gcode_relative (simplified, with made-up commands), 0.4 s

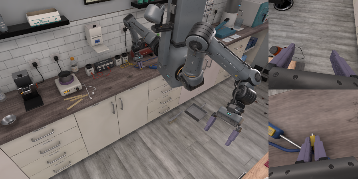R 55 -562 18, -11 49 -86, 98 22 0, 13. L 121 582 387, 62 27 -74, 26 -96 -14, 94. Base. Camera 601 893 1047, -23 -72 -65, -95 32 -2

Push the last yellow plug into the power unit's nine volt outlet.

T1 G91 G1 X14.7 Y0.9 Z19.1 A0.4 B7.1 C-0.7 S0.0
